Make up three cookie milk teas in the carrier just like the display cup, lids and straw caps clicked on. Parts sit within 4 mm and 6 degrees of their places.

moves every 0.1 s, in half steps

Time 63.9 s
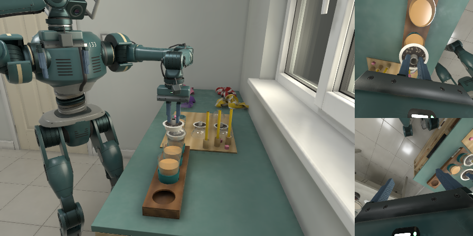C520 R415531439500600500576500565110e347491410 L498578455500600500401500514020e508526530

L499566475
L499560487
L500552496
L500544500
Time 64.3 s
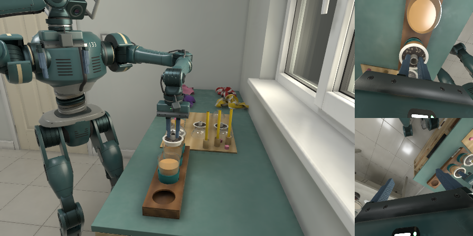C520 R415531439500600500576500565110e347491410 L497591452500600500401500514020e507532527

L500534500
L500522500
L498516501
L500508500
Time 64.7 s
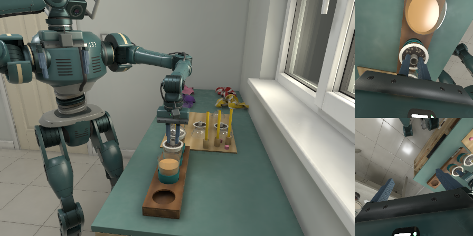C520 R415531439500600500576500565110e347491410 L497595452500600500401500514020e507534527

hold
hold
L500502500500500500516
hold
hold
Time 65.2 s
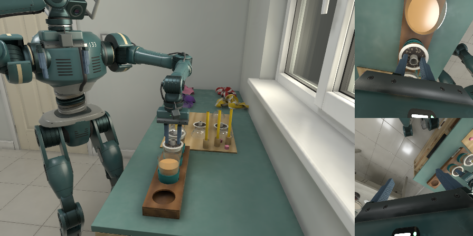C520 R415531439500600500576500565110e347491410 L497596452500600500401500514036e507534527

hold
hold
hold
L500486500
L502470503
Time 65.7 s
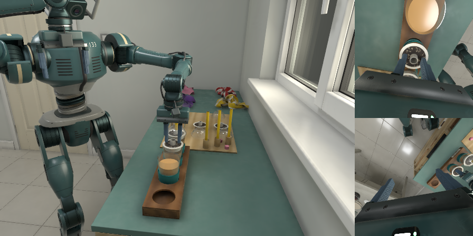C520 R415531439500600500576500565110e347491410 L497593452500600500401500514036e507534527

L507448515
L512434528e511464526
L524430548
L532436569500500500510
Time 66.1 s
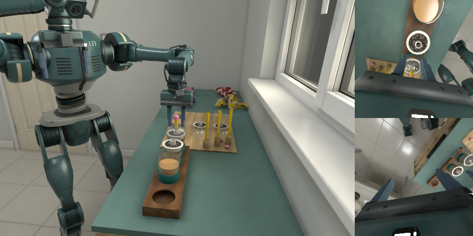C520 R415531439500600500576500565110e347490410 L501579461500600499401500514036e509527534

L539448584
L544464588
L544484593
L544500593
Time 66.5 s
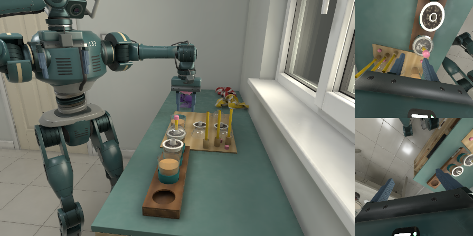C520 R415531439500600500576500565110e347490410 L511573480500600499401500514046e512524553

L545514594
L545522594
L546524596
L545524594
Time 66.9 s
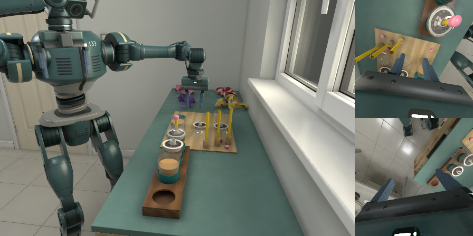C520 R415531439500600500576500565110e347490410 L521577502500600499401500514046e509526574

L544524593
L544524593
L545522594
L545522594
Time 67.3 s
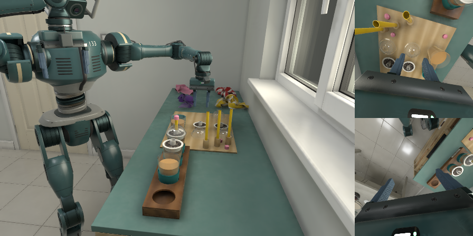C520 R415531439500600500576500565110e347490410 L531583522500600499401500514046e502526590

L545524594
L544524593
L544524593
L545524594
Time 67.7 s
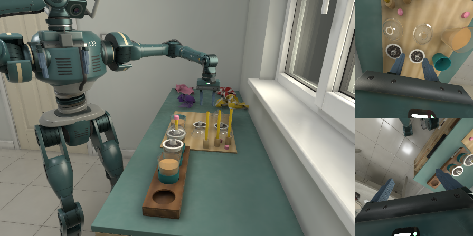C520 R415531439500600500576500565110e347490410 L541588543500600500401500514046e495525601

L545524594e476500531
L545524594e480502526
L546522592e485500518
L546522592e491498512
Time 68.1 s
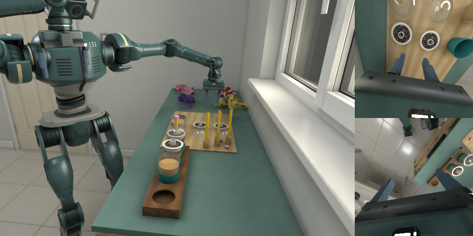C520 R415531439501600500576500565110e347491410 L551593564500600500401500514046e491525606

L544524593e495500508
L545524594e500500500
L545522590e508502493
L541522583e513504487
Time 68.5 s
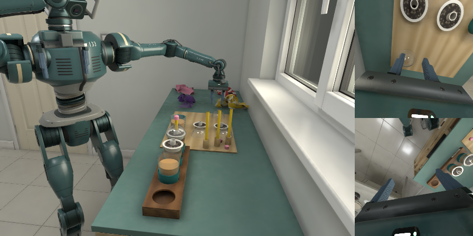C520 R415531439501600500576500565110e347491410 L560598582500600500401500514046e491525606

L533518571e512506486
L527514556
L520508537
L512504523
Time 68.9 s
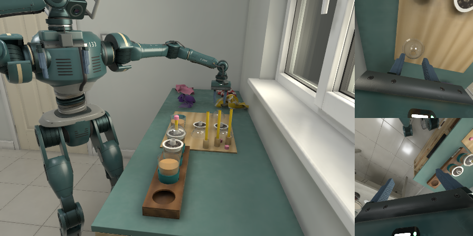C520 R415531439500600500576500565110e347491410 L566601595500600500401500514046e494526602

L504504511
hold
L500500500
hold
L500500500
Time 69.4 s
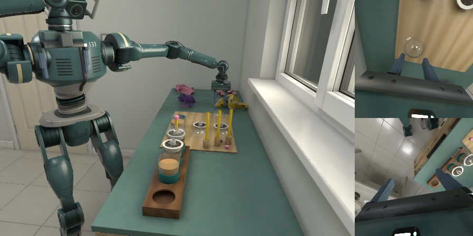C520 R415531439500600500576500565110e347491410 L567602596500600500401500514046e494526602

L500510500
L500520500
L499534498
L499542498
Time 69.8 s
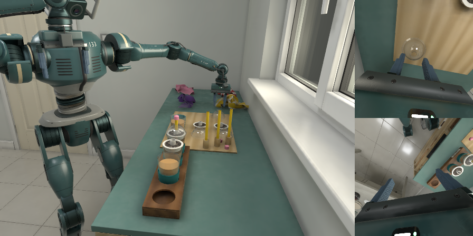C520 R415531439500600500576500565110e347491410 L566607596500600500401500514046e495527601

L500542500
L500534500
L502524499
L500514500
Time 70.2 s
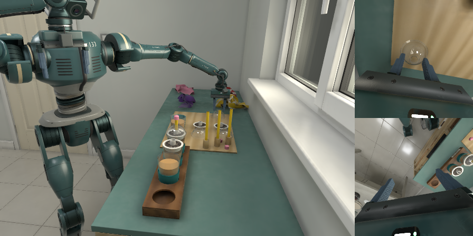C520 R415531439500600500576500565110e347491410 L566613596500600500401500514046e497529598

L500508500
hold
L500500500
L500498500500500500460
L500498500500500500460
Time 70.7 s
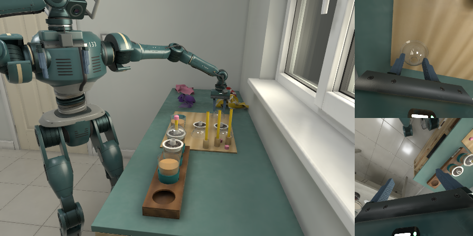C520 R415531439500600500576500565110e347491410 L567614596500600500401500514045e497529597

L500500500500500500460
L500500500500500500464
hold
hold
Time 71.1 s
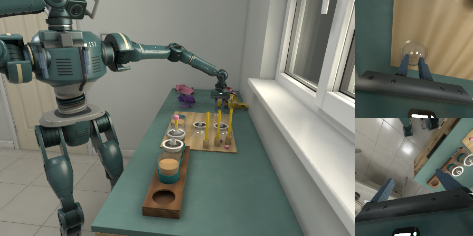C520 R415531439500600500576500565110e347491410 L566614596500600500401500514025e497529597

hold
hold
L499486498
L496470493
L486454473
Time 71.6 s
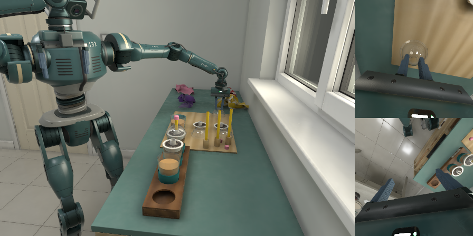C520 R415531439500600500576500565110e347491410 L566610595500600500401500514025e496528599

L477446451
L467446429
L458454415
L456458407
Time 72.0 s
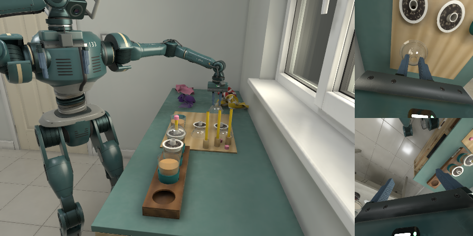C520 R415531439500600500576500565110e347491410 L558599578501600500401501514025e491524606

L456458407
L456458407e501504502
L456460407e507506496
L456460407e514504489
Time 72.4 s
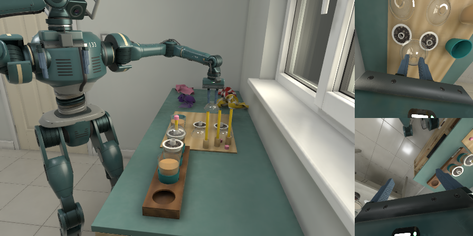C520 R415531439500600500576500565110e347491410 L548589557501600500401501514025e490525606

L456458407
L457458409
L456460407
L456458407
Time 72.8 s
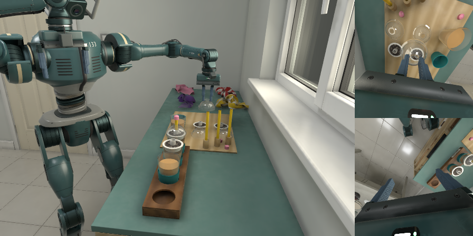C520 R415531439500600500576500565110e347491410 L538580537501600500401501514025e495525601

L456458407
L456460407
Re500498500 L458460406e536492439
L458458406
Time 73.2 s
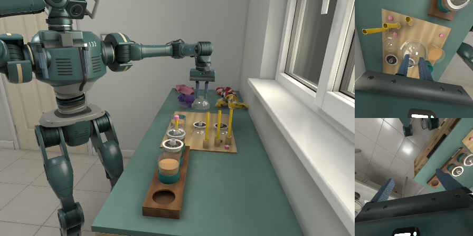C520 R415531439500600500576500565110e347491410 L529570516501600500401501514025e503525589

L456460407
L453470407
L455476401
L455480401
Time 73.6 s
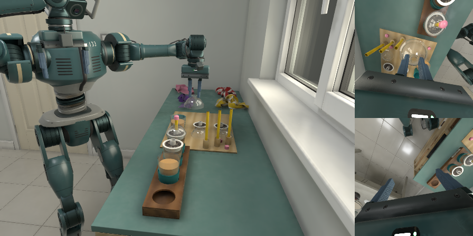C520 R415531439500600500576500565110e347490410 L518564495500600500401500514025e509523571

L453486402e514484407
L454492400
L454496400
L455502401
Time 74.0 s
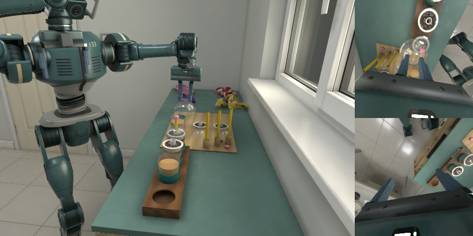C520 R415531439500600500576500565110e347491410 L508562473500600500401500513025e511521550

L453510402
L459532417
L469556432
L478564452
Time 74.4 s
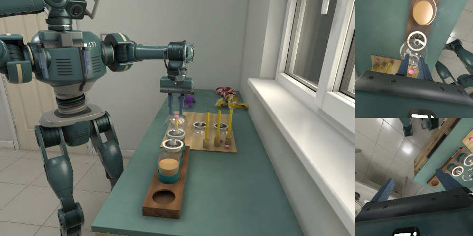C520 R415531439500600500576500565110e347491410 L499571456500600500401500514025e508523531

L487558471
L491544482
L496528489
L498514497
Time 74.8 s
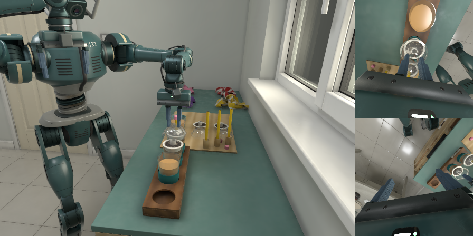C520 R415531439500600500576500565110e347491410 L498579452500600500401500514025e507527527

hold
hold
hold
L498508501
L497518502
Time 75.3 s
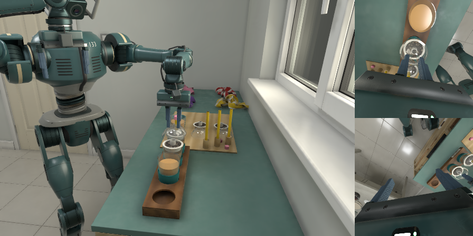C520 R415531439500600500576500565110e347491410 L498580452500600499401500514025e507528527

L498526501
L498526501
L498522501
L500518500
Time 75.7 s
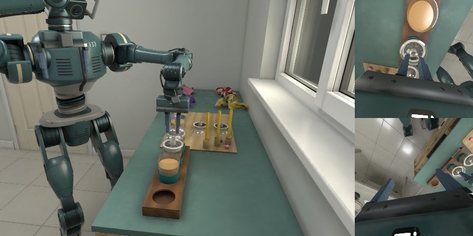C520 R415531439500600500576500565110e347491410 L497585452500600500401500514025e507530527

L500516500
L500514500
L500508500
L500506500
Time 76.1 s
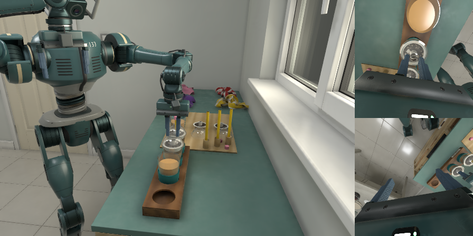C520 R415531439500600500576500565110e347491410 L497588452500600499401500514025e507531527

hold
hold
L500514500
L501522502
L501530502
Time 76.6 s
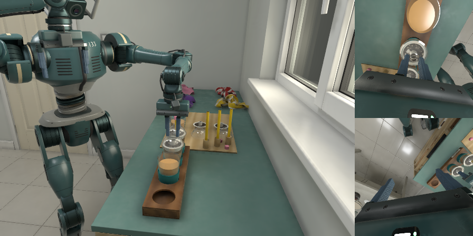C520 R415531440501600500576500565110e347491410 L497588452500600499401500514025e507532527

L501536502
L500540504
L500540504503500501500
hold
hold
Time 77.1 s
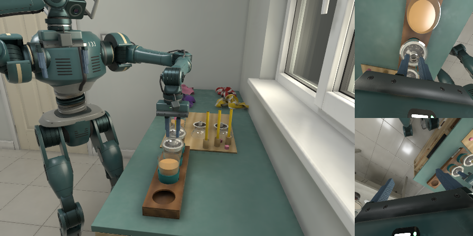C520 R415531440501600500576500565110e347491410 L497589452501600498401501513025e507532527

L500520504
L501504502
L501500502
L500498500503500501517
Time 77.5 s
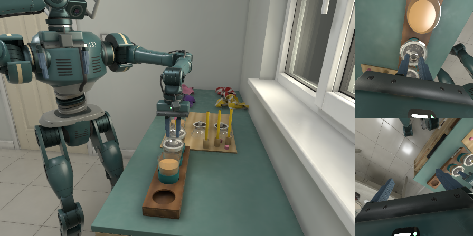C520 R415531439500600500576500564110e347491410 L497589452500600499401500513025e507532527

hold
L500498500
hold
hold
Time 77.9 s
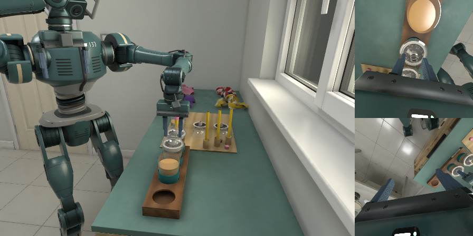C520 R415531439500600500576500565110e347491410 L497589452500600500401500513042e507532527

hold
L500486500
L500470504
L501452525
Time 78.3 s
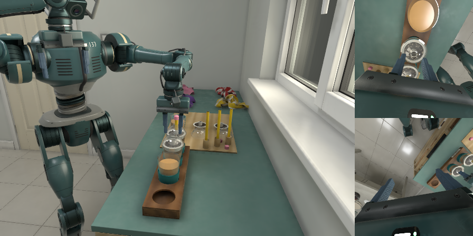C520 R415531439500600500576500565110e347491410 L497584453500600500401500513042e507530527

L503442547500500500540
L507448573500500500540
L507460594501500502540
L509476604501500502537e515486598
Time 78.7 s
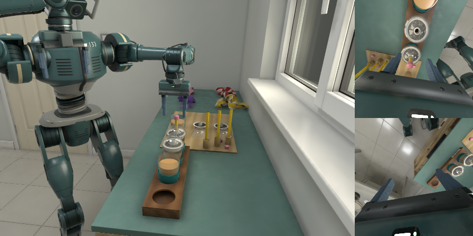C520 R415531439500600500576500565110e347491410 L499573470500600499401500513068e511526542

L508492610e504490607
L507510608
L507524605
L506532604
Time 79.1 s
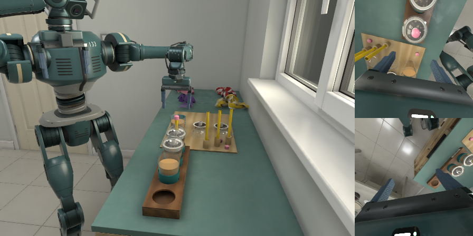C520 R415531439500600500576500565110e347491410 L501576494500600499401500513092e510526566

L506538604
L508538603
L508538603
L508536603
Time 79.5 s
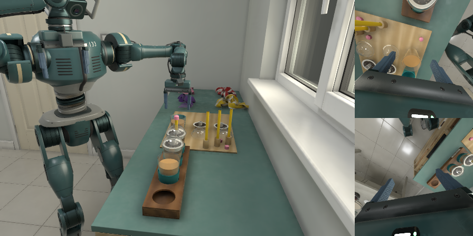C520 R415531439500600500576500565110e347491410 L502584517500600499401500513092e502527590

L505536602
L505536602
L507536601
L508540595e431486565
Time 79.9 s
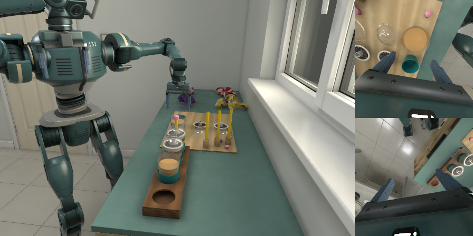C520 R415531439500600500576500565110e347491410 L504593540500600500401500513092e487523609

L506542587
L505536574
L505530558
L505522539
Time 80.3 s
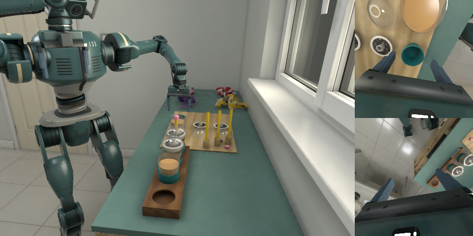C520 R415531439500600500576500565110e347490410 L505600555500600500401500513092e475520618

L503514524
L501506513
L500502504
hold
hold
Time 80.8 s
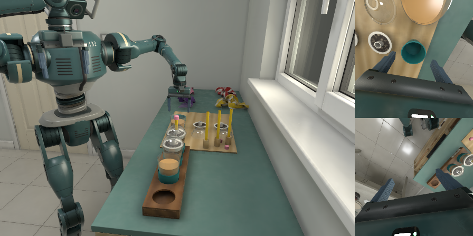C520 R415531439500600500576500565110e347490410 L505602557500600500401500513092e473519619

hold
hold
L500510500
L500522500
L502534499
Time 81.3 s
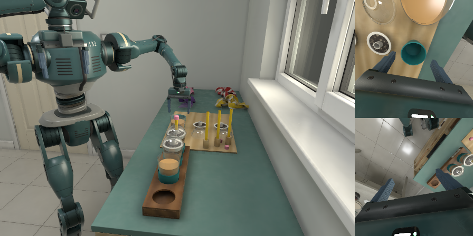C520 R415531439500600500576500565110e347490410 L505604557500600500401500513092e474519619

L502542499
L500542500
L500534500
L500522500
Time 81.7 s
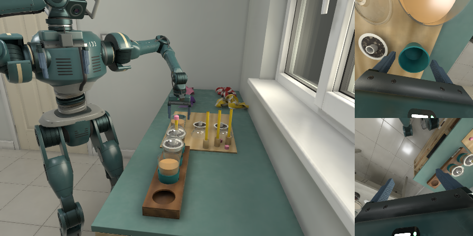C520 R415531439500600500576500565110e347490410 L506613557500600500401500514092e479520616

L500516500
L500508500
hold
hold
